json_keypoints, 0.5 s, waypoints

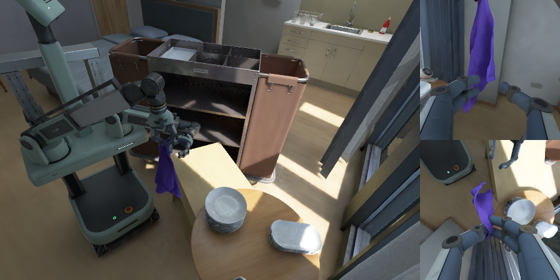R 550 199 1037, 8 6 -99, 39 92 9, 0, tips 0 -6 143, 12 7 144, -12 7 143. L 428 312 823, 48 -88 2, -87 -48 5, 34, tips 0 25 144, 12 -25 146, -12 -26 146. Camera 1126 -103 1594, -56 52 -64, 65 76 6
{"right": {"points": [540.0, 191.3, 1155.9, 546.0, 189.5, 1035.7, 553.8, 207.8, 1037.5], "thumb": [0.0, -6.0, 143.1], "index": [11.5, 7.1, 143.8], "middle": [-11.5, 6.7, 143.3]}, "left": {"points": [370.3, 416.9, 820.6, 404.6, 298.8, 824.3, 452.0, 324.9, 821.5], "thumb": [0.0, 25.4, 144.3], "index": [11.5, -25.4, 146.0], "middle": [-11.5, -26.3, 145.9]}}

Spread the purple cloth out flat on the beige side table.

{"right": {"points": [540.0, 191.3, 1156.0, 546.0, 189.5, 1035.8, 553.8, 207.9, 1037.6], "thumb": [0.0, 1.6, 139.8], "index": [11.5, -3.8, 138.3], "middle": [-11.5, -2.8, 139.5]}, "left": {"points": [409.4, 344.6, 822.8, 426.2, 222.0, 822.9, 481.9, 244.3, 822.7], "thumb": [0.0, 29.4, 145.3], "index": [11.5, -28.4, 147.0], "middle": [-11.5, -28.3, 146.9]}}
